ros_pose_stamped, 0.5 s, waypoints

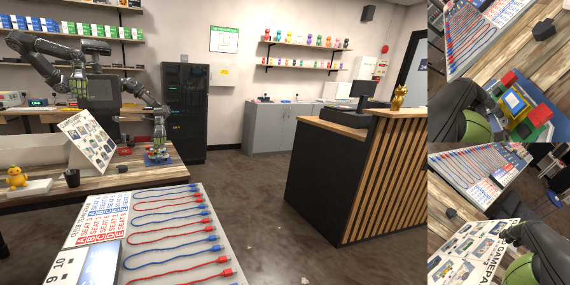R 424 -44 1107, 0 0 -100, 100 0 0, 96, tips 15 -12 123, 21 106 124, 4 106 125, -13 107 122, -28 104 102. L 563 312 805, -1 0 -100, -98 21 1, 9, tips 15 -30 124, 15 -63 125, 7 -44 73, -9 -40 65, -21 -39 59. Base. Camera 1747 138 1244, -86 40 -32, 41 91 4
right_pose: {position: {x: 0.4240, y: -0.0442, z: 1.1065}, orientation: {x: 0.707, y: 0.707, z: -0.001, w: 0.000}}
right_gripper: {position: 0.0960}
right_thumb: {thumb_x: 0.0150, thumb_y: -0.0120, thumb_z: 0.1231}
right_index: {index_x: 0.0211, index_y: 0.1056, index_z: 0.1242}
right_middle: {middle_x: 0.0039, middle_y: 0.1063, middle_z: 0.1253}
right_ring: {ring_x: -0.0125, ring_y: 0.1067, ring_z: 0.1216}
right_little: {little_x: -0.0281, little_y: 0.1044, little_z: 0.1022}
left_pose: {position: {x: 0.5634, y: 0.3120, z: 0.8047}, orientation: {x: 0.627, y: -0.779, z: -0.002, w: 0.003}}
left_gripper: {position: 0.0087}
left_thumb: {thumb_x: 0.0148, thumb_y: -0.0298, thumb_z: 0.1245}
left_index: {index_x: 0.0153, index_y: -0.0632, index_z: 0.1252}
left_middle: {middle_x: 0.0066, middle_y: -0.0439, middle_z: 0.0735}
left_ring: {ring_x: -0.0094, ring_y: -0.0402, ring_z: 0.0654}
left_little: {little_x: -0.0213, little_y: -0.0393, little_z: 0.0592}
base: {forward: 0.0000, left: 0.0000, turn_left: 0.000}

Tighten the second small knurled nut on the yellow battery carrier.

right_pose: {position: {x: 0.4242, y: -0.0446, z: 1.1064}, orientation: {x: 0.707, y: 0.707, z: -0.001, w: 0.000}}
left_pose: {position: {x: 0.5635, y: 0.3073, z: 0.8044}, orientation: {x: 0.724, y: -0.690, z: 0.001, w: 0.004}}
left_gripper: {position: 0.0004}
left_thumb: {thumb_x: 0.0159, thumb_y: -0.0431, thumb_z: 0.1216}
left_index: {index_x: 0.0174, index_y: -0.0510, index_z: 0.1225}
left_middle: {middle_x: 0.0066, middle_y: -0.0439, middle_z: 0.0731}
left_ring: {ring_x: -0.0102, ring_y: -0.0401, ring_z: 0.0652}
left_little: {little_x: -0.0210, little_y: -0.0393, little_z: 0.0586}
